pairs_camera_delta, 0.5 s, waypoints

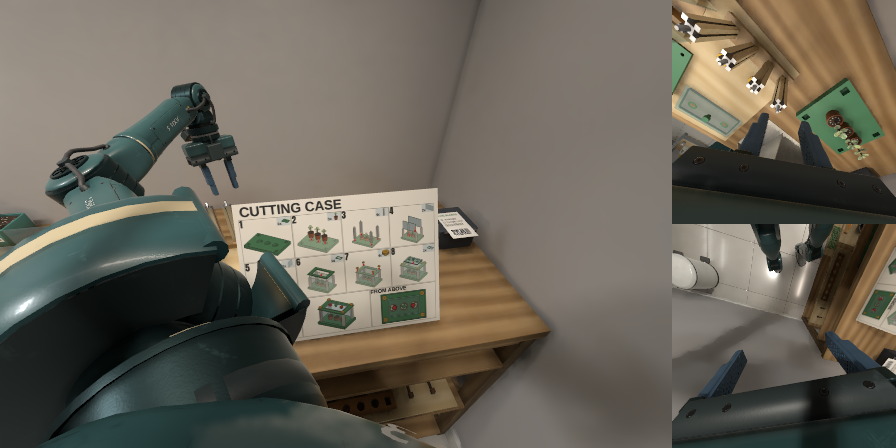R 315 126 94, 0 78 62, -61 -50 62, 110. L -291 -98 668, 14 86 48, 74 -42 53, 43. Base. Head 53 38. Camera 540, 0 -78 -62

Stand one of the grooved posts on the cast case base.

R: position x=+0 y=+0 z=+0 | L: position x=-93 y=+15 z=-17 rotation rx=-2.4 ry=-26.2 rz=-26.6 grip=-3 | base forward=+0 left=+0 turn_left=+0.0
